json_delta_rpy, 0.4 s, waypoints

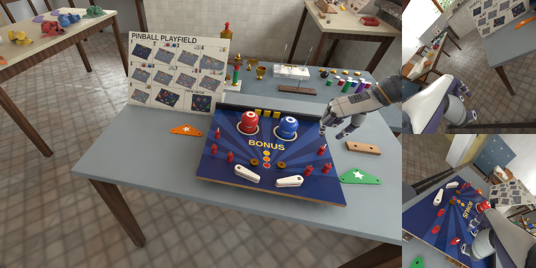R 449 -476 931, 2 1 -100, 43 90 1, 15, tips 15 26 124, 15 68 125, 7 43 74, -10 40 66, -22 39 60. L 379 443 1007, 0 0 -100, -99 10 0, 18, tips 15 -24 124, 15 -70 125, 6 -44 74, -10 -40 66, -21 -39 59. Base. Head -13 44. Camera 130 -18 1329, 70 -16 -70, -22 -98 0

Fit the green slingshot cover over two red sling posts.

{"right": {"position": {"x": 0.3, "y": 0.0, "z": 3.4}, "rotation": {"roll": 0.1, "pitch": 0.2, "yaw": 0.0}, "thumb": {"thumb_x": 0.1, "thumb_y": 0.0, "thumb_z": 0.1}, "index": {"index_x": -0.3, "index_y": -0.2, "index_z": 0.0}, "middle": {"middle_x": -0.3, "middle_y": -0.6, "middle_z": -0.2}, "ring": {"ring_x": 0.0, "ring_y": 0.1, "ring_z": 0.1}, "little": {"little_x": 0.2, "little_y": 0.7, "little_z": 0.1}}, "left": {"position": {"x": 0.2, "y": -0.3, "z": 0.1}, "thumb": {"thumb_x": -0.1, "thumb_y": -0.1, "thumb_z": 0.0}, "index": {"index_x": -0.7, "index_y": 0.1, "index_z": 0.0}, "middle": {"middle_x": -0.1, "middle_y": -0.1, "middle_z": 0.2}, "ring": {"ring_x": -0.1, "ring_y": 0.0, "ring_z": 0.1}, "little": {"little_x": 0.5, "little_y": -0.1, "little_z": -0.7}}, "base": {"forward": -0.6, "left": -0.3, "turn_left": 0.0}}
